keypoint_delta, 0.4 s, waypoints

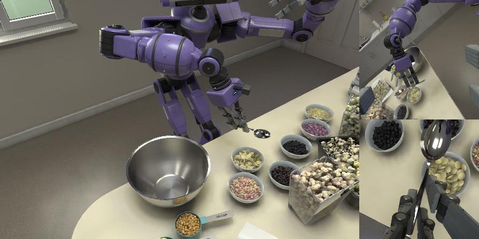R 179 575 691, 42 90 -11, -71 25 -66, 9. L 370 284 994, -80 38 -46, -30 41 86, 128. Camera 721, -3 62 79, 100 6 0

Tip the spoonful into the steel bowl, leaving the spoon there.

R501494480517486487526488507 L500500500
